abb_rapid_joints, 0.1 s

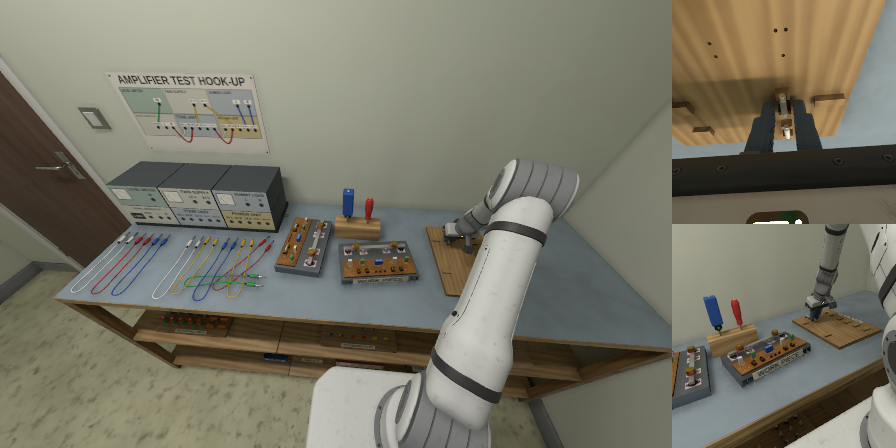R joints 26 47 94 33 20 125, 678 -257 37, 42 0 -91, 0 100 0, 18. Torso joints 531. Base. Camera 6 157 717, 73 6 -68, 9 -100 0
MoveAbsJ [26.1,46.5,93.6,32.6,19.9,125.1], vmax, fine, tool0;
g_MoveTo 18.0;
Set_torso [530.6];
Set_base [0.0,0.0,0.0];

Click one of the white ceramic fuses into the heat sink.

MoveAbsJ [26.1,46.4,93.5,32.4,20.0,125.3], vmax, fine, tool0;
g_MoveTo 0.0;
